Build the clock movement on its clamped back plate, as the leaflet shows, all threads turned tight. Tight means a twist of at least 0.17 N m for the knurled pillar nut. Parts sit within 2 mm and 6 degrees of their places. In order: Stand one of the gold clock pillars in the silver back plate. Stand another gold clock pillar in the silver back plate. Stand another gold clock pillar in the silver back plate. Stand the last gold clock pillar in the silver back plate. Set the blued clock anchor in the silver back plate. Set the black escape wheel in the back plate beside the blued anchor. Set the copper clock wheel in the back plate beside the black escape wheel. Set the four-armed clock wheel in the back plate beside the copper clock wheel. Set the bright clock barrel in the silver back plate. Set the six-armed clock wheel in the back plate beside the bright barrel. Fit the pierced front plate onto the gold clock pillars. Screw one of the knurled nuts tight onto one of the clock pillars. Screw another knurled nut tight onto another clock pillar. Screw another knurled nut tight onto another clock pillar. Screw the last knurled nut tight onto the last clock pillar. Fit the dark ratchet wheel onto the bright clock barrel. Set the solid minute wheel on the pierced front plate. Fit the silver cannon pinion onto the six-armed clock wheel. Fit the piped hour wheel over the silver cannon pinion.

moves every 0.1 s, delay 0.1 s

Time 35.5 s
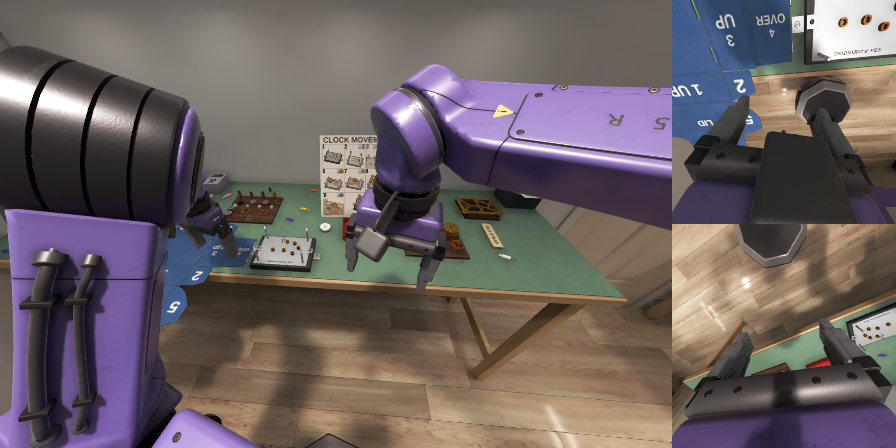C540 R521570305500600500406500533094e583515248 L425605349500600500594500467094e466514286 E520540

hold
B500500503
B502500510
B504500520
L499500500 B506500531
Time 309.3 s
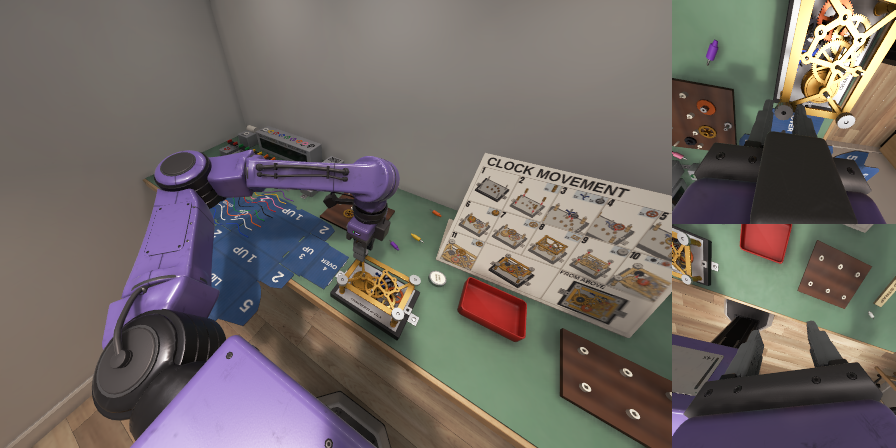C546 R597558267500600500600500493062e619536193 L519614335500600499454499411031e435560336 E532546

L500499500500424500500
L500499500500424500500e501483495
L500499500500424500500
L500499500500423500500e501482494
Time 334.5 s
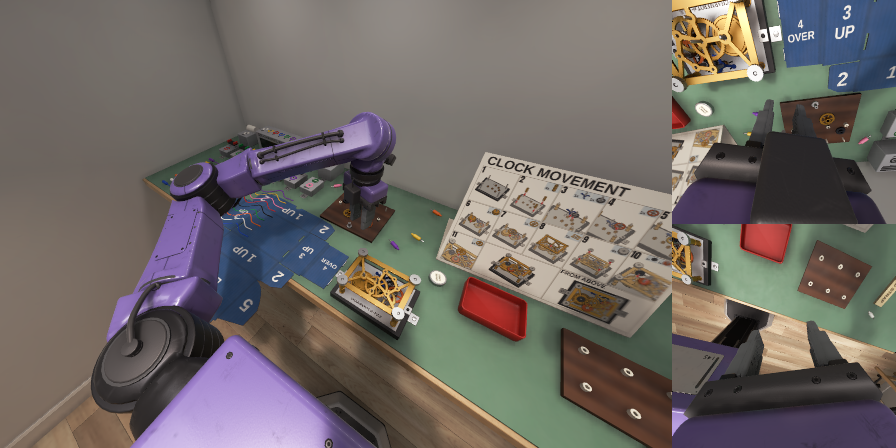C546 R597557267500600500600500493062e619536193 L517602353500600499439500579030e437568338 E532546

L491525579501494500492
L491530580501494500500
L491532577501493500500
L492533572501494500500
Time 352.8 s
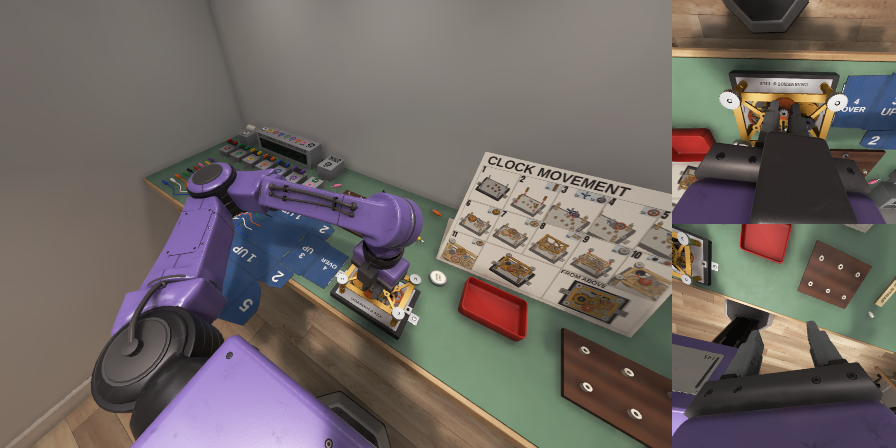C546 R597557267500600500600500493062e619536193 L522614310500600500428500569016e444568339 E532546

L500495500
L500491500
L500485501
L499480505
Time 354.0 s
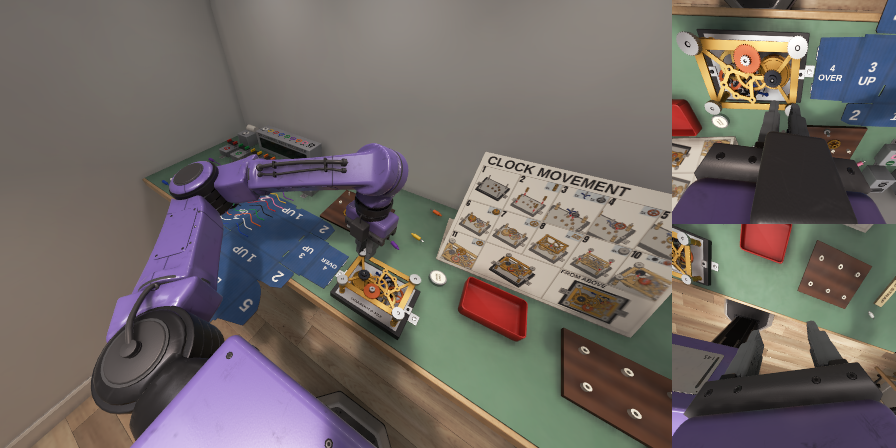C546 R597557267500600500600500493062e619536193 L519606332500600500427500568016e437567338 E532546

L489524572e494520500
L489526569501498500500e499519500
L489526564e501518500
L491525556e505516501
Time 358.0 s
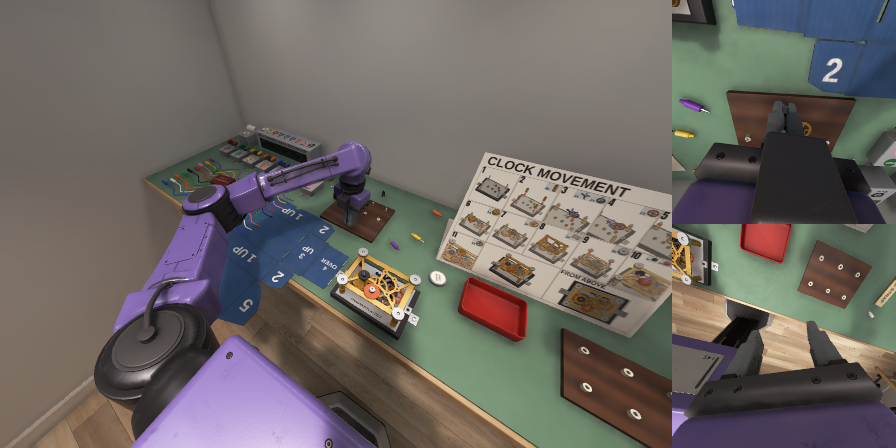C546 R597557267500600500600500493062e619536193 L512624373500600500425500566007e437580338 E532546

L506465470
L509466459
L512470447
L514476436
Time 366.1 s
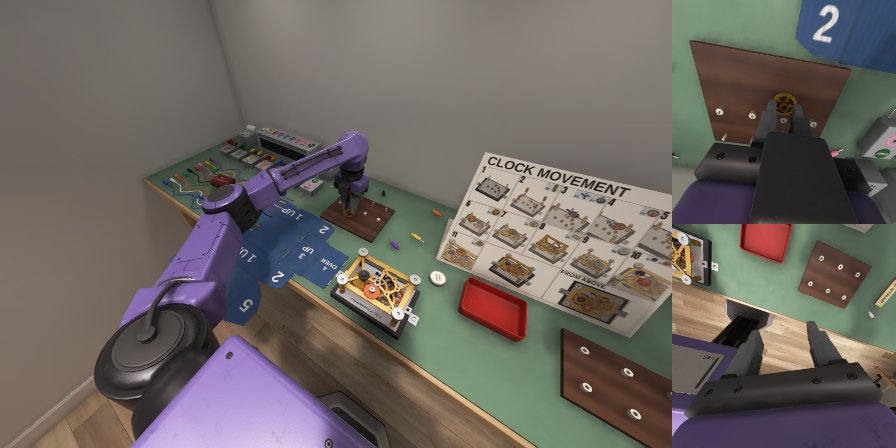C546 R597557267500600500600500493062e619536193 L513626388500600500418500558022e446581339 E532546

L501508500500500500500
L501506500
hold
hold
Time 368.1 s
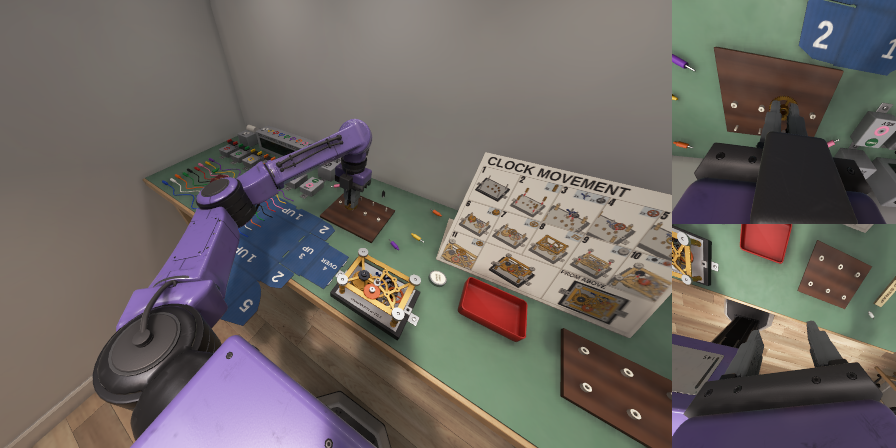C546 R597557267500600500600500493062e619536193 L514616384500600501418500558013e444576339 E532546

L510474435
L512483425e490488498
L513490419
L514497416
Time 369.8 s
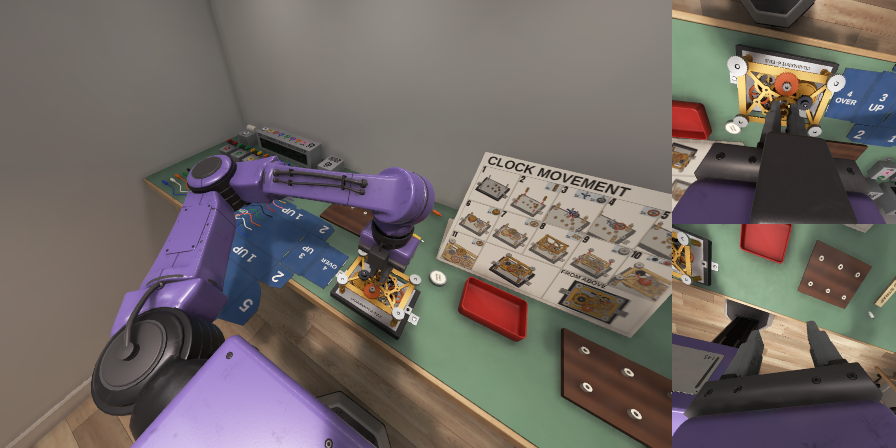C546 R597557267500600500600500493062e619536193 L526607315500600500418500558013e446564339 E532546

hold
L500501500
L500502500
L500503500
L500504500
L500506500
L500507500
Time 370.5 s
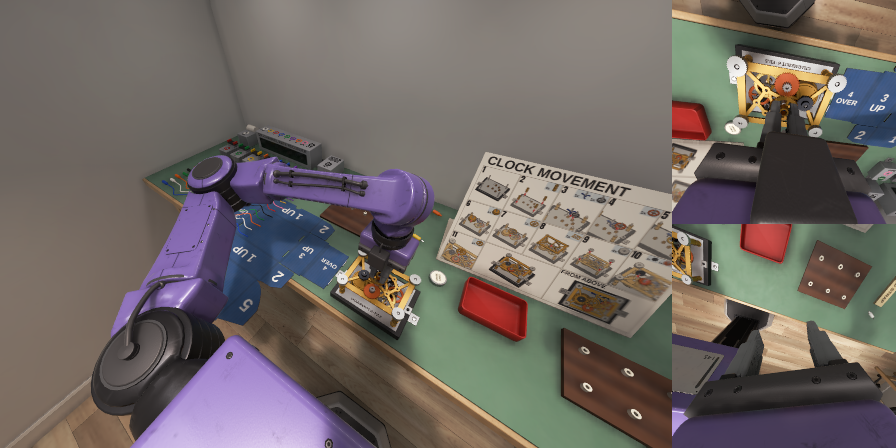C546 R597557267500600500600500493062e619536193 L526608315500600500418500558013e446565339 E532546

L500507500
L500507500
L500506500
L500506500
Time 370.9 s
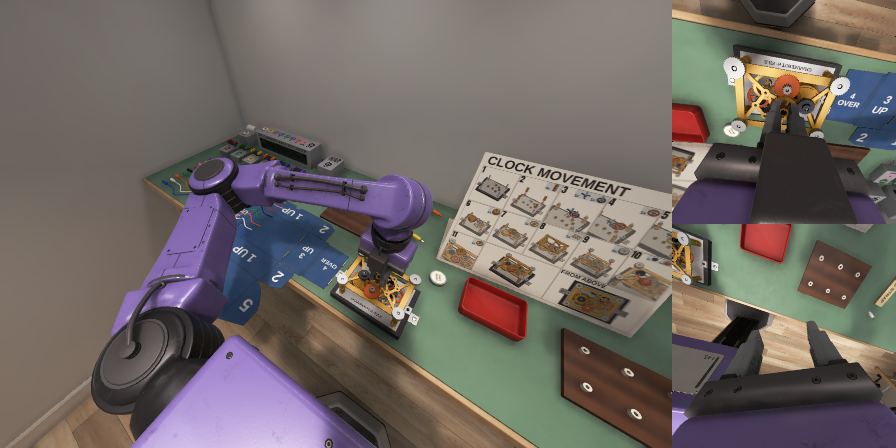C546 R597557267500600500600500493062e619536193 L526610315500600500418500558013e446566339 E532546

L500506500
L500507500
L500506500
hold
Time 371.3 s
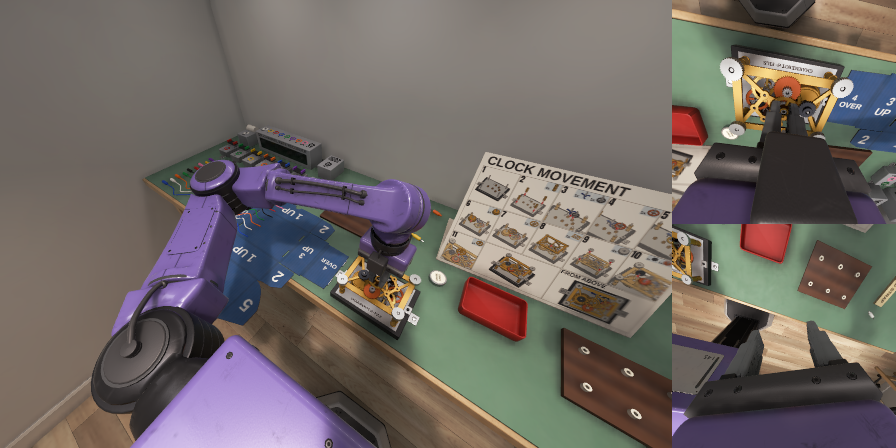C546 R597557267500600500600500493062e619536193 L526612315500600500418500558013e446567339 E532546

hold
hold
hold
L500500500
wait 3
L500500500500500500510
L500501500500500500506
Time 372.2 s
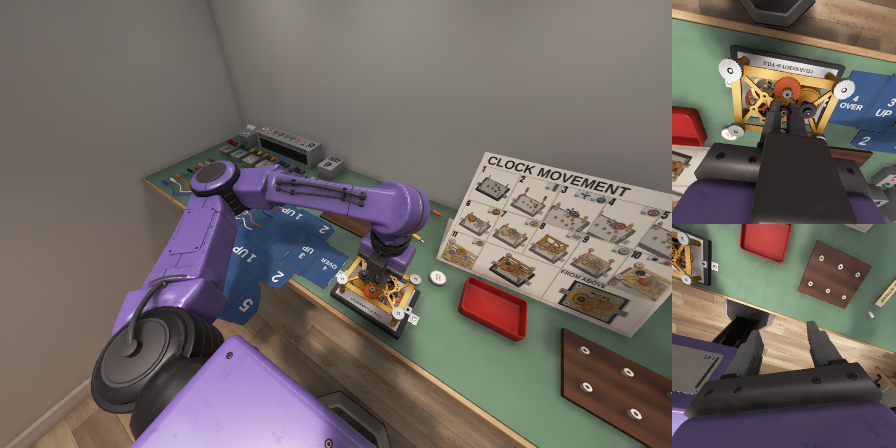C546 R597557267500600500600500493062e619536193 L526613315500600500418500558013e446568339 E532546

hold
hold
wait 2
L500498500
L500496500
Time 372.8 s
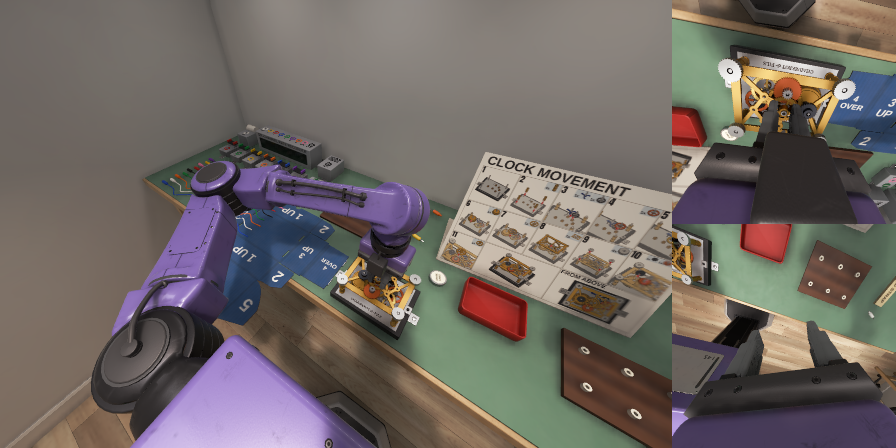C546 R597557267500600500600500493062e619536193 L526613315500600500418500558019e446568339 E532546

L500493500
L500489500
L499483499
L498476499
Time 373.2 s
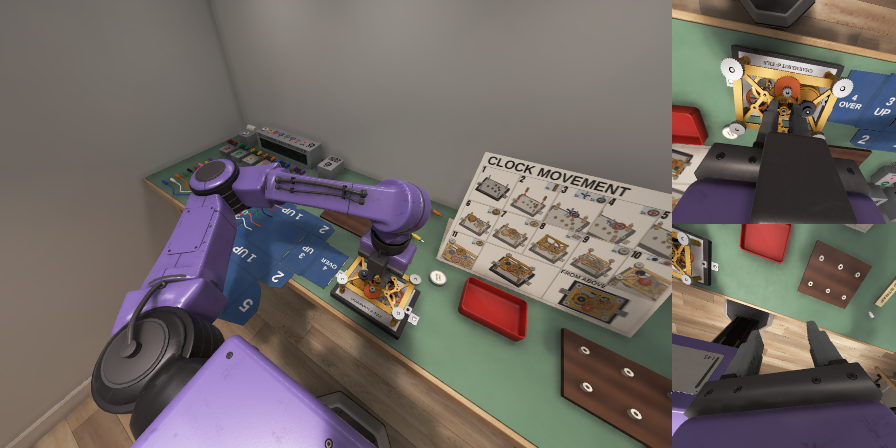C546 R597557267500600500600500493062e619536193 L526611315500600500418500558019e446566339 E532546

L496469497
L493463496e495479496
L490459493e493477495
L487458491
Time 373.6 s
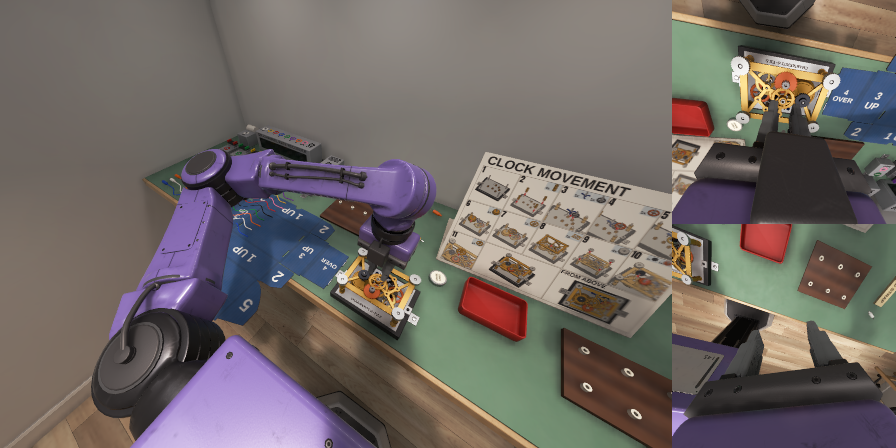C546 R597557267500600500600500493062e619536193 L525602315500600500418500558019e445560338 E532546

L485461490499500500540
L485466490499500500540
L487472491500500500540
L490479493500500500518
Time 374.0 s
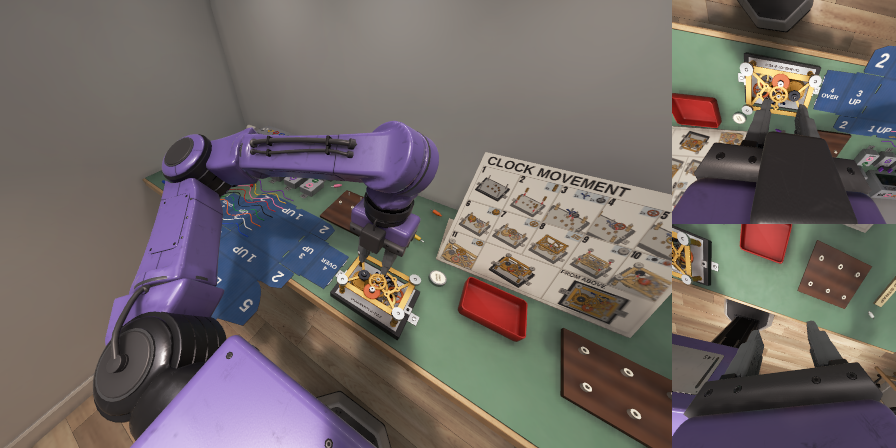C546 R597557267500600500600500493062e619536193 L521590312500600500418500558036e442553336 E532546

L493487496
L496493498
hold
hold
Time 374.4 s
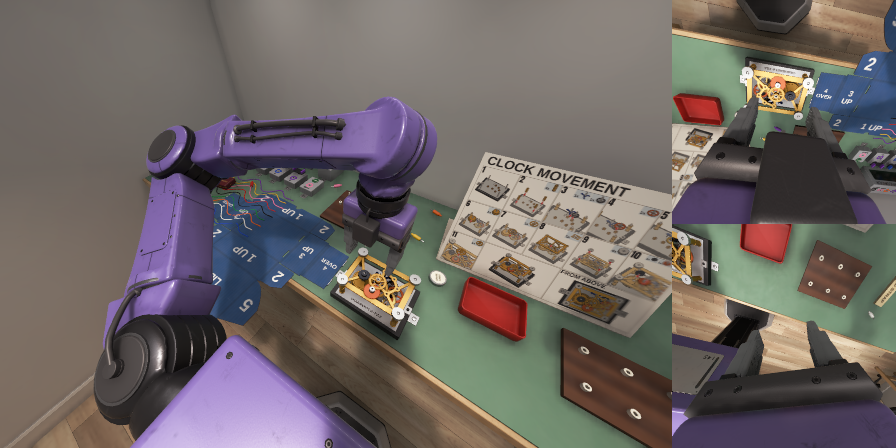C546 R597557267500600500600500493062e619536193 L518583310501600500418501558070e440549334 E532546

hold
hold
hold
hold
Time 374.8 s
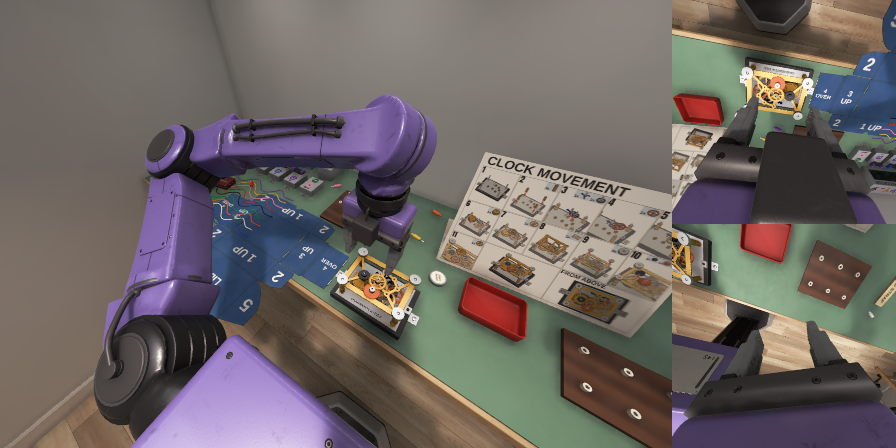C546 R597557267500600500600500493062e619536193 L517583310501600500418501558070e440549334 E532546

hold
hold
hold
hold
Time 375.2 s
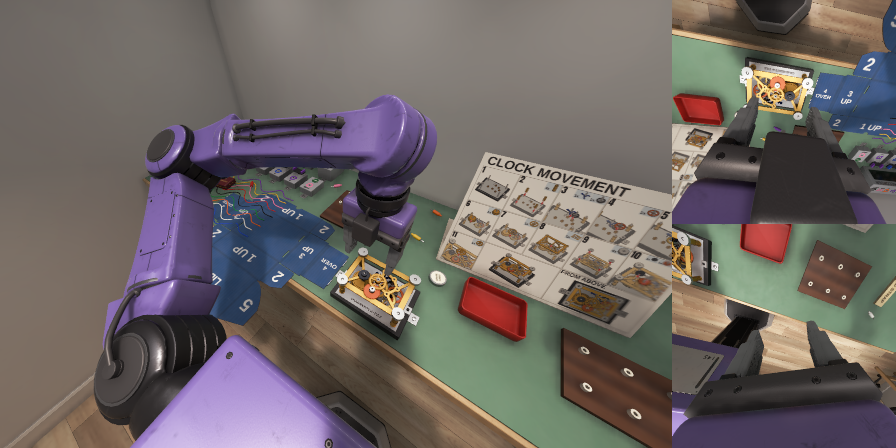C546 R597557267500600500600500493062e619536193 L518583310501600500418501558070e440549334 E532546

done
